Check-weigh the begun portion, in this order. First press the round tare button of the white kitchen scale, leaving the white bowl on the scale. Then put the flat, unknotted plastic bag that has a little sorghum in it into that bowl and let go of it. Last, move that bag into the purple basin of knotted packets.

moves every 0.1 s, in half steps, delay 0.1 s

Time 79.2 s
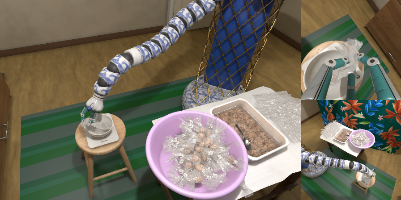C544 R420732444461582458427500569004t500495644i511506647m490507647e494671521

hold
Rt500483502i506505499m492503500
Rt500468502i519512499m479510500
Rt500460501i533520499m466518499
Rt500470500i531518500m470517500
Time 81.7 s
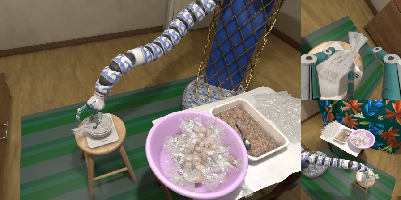C544 R422730445459580457426498567088t500448646i545526646m455526647e498675522

R518460526495490518500
R522466524497490517500
R517468520497490517500
R514472517496492515500
R510482515498494511500
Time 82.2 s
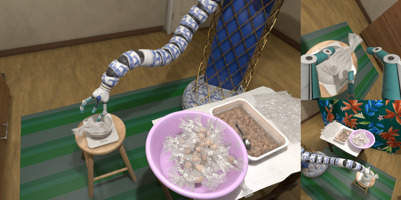C544 R426720450453573450421491561088t500448646i545526646m455526647e511684524

R504486509499496508500
hold
hold
R500506500
hold
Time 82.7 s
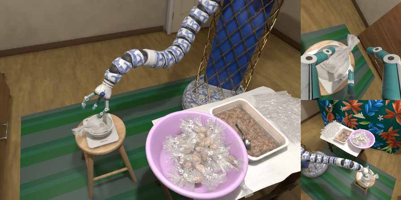C544 R427717452450569448420487559088t500448646i545526646m455526647e515687525

hold
hold
hold
hold
hold
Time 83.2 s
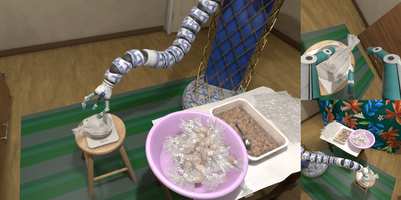C544 R428717452450569448420487559088t500448646i545526646m455526647e515687525

hold
hold
hold
hold
hold
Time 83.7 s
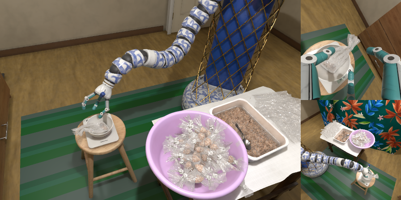C544 R428717452450569448420487559088t500448646i545526646m455526647e515687525

hold
hold
hold
hold
hold
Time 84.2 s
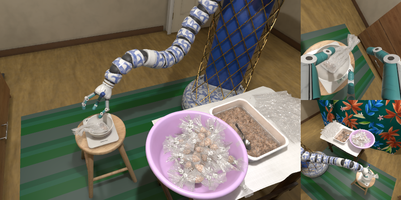C544 R428717452450569448420487559088t500448646i545526646m455526647e515687525

hold
hold
hold
hold
hold
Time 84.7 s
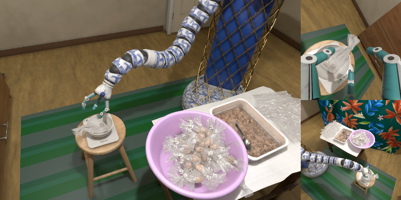C544 R428717452450569448420487559088t500448646i545526646m455526647e515687525

hold
hold
hold
hold
hold
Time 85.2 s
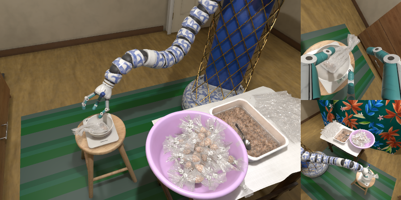C544 R428717452450569448420487559088t500448646i545526646m455526647e515687525

hold
hold
hold
hold
hold
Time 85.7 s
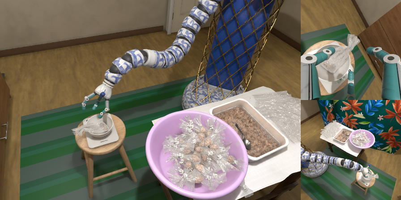C544 R428717452450569448420487559088t500448646i545526646m455526647e515687525

R485514486505498504500t500512500i490494500m510494500
R473524472511494509500
R458538454519488516500t500510500i491495500m510494500
R451546444522486521500t500506499i492495499m508495499
R449556441522484521500t500502500i498499500m502499500e445476468
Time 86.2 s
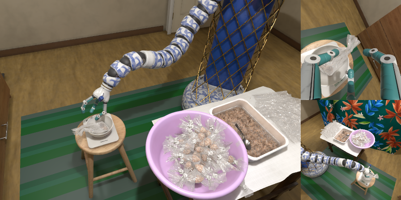C544 R424720448449570450419480556067t500459647i536521646m464521647e511685523

R450564447517488517500t500507499i492495499m508495498e446478465
R457562459511492512500t500499501i501501501m499501501e455480471
R468560471506496505500m498501501
R479548481502498503500
R485540489501498502500t500499500i502501500m498501500
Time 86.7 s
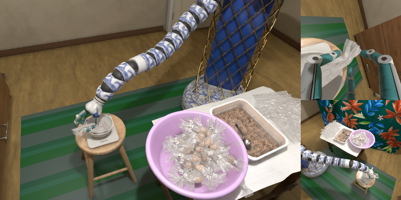C544 R415731439445570455418465546056t500463647i531518646m469518646e500680517

R493522493
hold
hold
hold
hold
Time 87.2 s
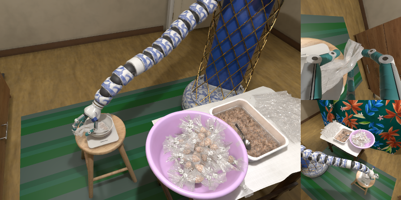C544 R412737437444570455418464545062t500461647i534520647m466519647e497677515

hold
hold
hold
hold
hold
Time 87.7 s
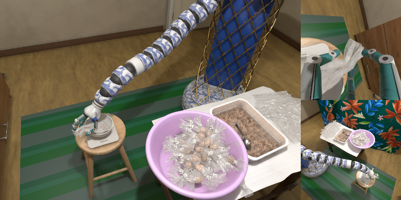C544 R412737437444570455418464545062t500461647i534520647m466519647e497677515

hold
hold
hold
hold
hold
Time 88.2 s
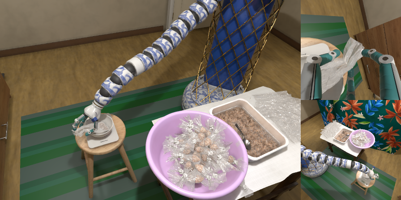C544 R412737437444570455418464545062t500461647i534520647m466519647e497677515

hold
hold
hold
hold
hold
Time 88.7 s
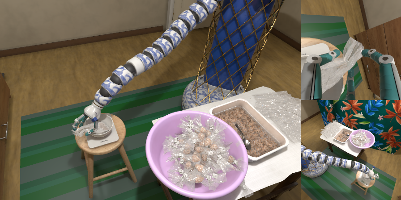C544 R412737437444570455418464545062t500461647i534520647m466519647e497677515

hold
hold
hold
hold
hold
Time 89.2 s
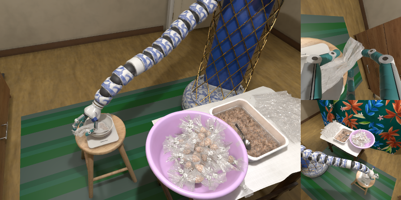C544 R412737437444570455418464545062t500461647i534520647m466519647e497677515

hold
hold
hold
hold
hold
Rt500514500i491495500m509495500
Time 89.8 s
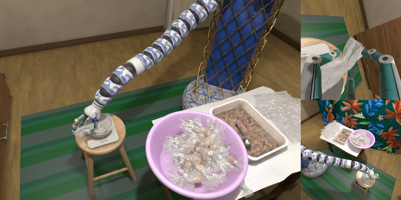C544 R412737437444570455418464545062t500461647i534520647m466519647e497677515

Rt500510502i494496502m506497502
Rt500511502i492495501m509495501
Rt500513499i491494499m510494499
Rt500516497i489494498m511494498
Rt500517496i489494498m511494498
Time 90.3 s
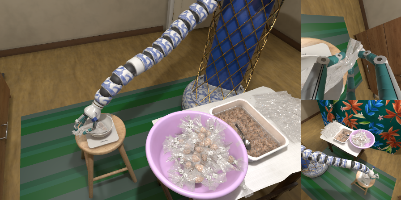C544 R412737437444570455418464545032t500479648i523513647m478513647e497677515

Rt500516495i490494497m511494497
Rt500513495i490494497m510494497
Ri490494497m510494496
Rt500505498i490494496m510494496
Ri489494495m511493495
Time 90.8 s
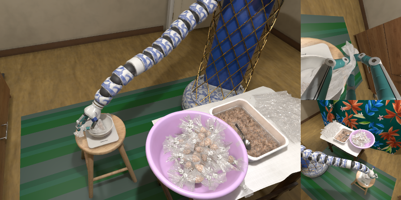C544 R412737437444570455418464545004t500496643i512507646m489507645e497677515

Ri489494495
Rm512493494
Ri488493494
hold
hold
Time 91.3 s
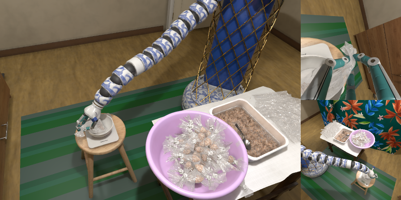C544 R412737437444570455418464545004t500495644i511506646m489506646e497677515

hold
hold
hold
hold
hold
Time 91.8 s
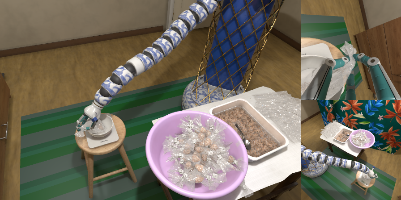C544 R412737437444570455418464545004t500495644i511506646m489506646e497677515

hold
hold
hold
R498494501
R500478503498500501500
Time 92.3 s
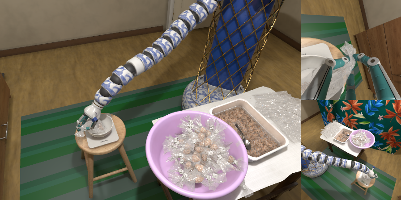C544 R412737437444570455418464545004t500495644i511506646m489506646e497677515

R502450503497498502500
R507424503495496506500
R514406500493494507500
R521394495492494510500
R526394489491492509500
